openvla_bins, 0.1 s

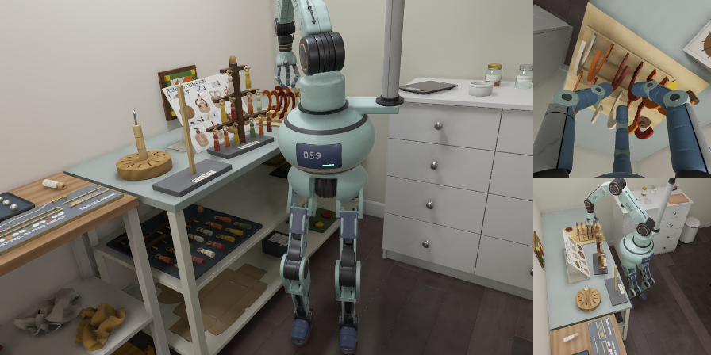R 98 -424 1791, 10 88 47, -83 -19 53, 30, tips 0 -23 147, 20 11 147, -20 12 147. Base. Camera 1283, -7 -91 -40

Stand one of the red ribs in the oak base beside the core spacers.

130 132 130 128 128 129 55 128 128 128 128 128 128 128 128 128 128 128 128
